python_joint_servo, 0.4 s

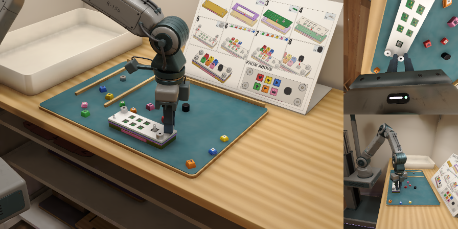R joints -3 36 -55 99 33 63 -11, 467 -295 832, -1 1 -100, 78 62 0, 17. Torso joints 344. Camera -168 -991 1428, 58 63 -52, 73 -68 0
arm.servo_j([-0.057, 0.629, -0.965, 1.736, 0.576, 1.097, -0.199])
arm.gripper.move(0.017)
torso.move(0.344)

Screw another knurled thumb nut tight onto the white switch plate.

arm.servo_j([-0.164, 0.760, -1.185, 1.734, 0.756, 1.189, 0.671])
arm.gripper.move(0.013)
torso.move(0.345)
